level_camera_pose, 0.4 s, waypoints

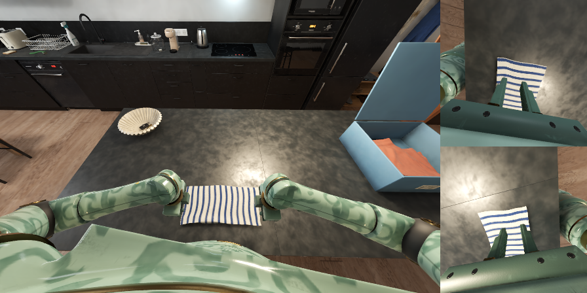R 161 581 181, 1 100 10, -3 10 -99, 28. L -149 583 195, 1 99 11, 3 -11 99, 28. Base. Head 10 50. Camera 713, 0 77 64, 100 0 0
R540645295501600510497510401028 L463646299501599511503489599028 B500500500 E500500

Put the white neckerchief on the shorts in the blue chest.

R537646293500600509481509402058 L467647304502600507519492598055
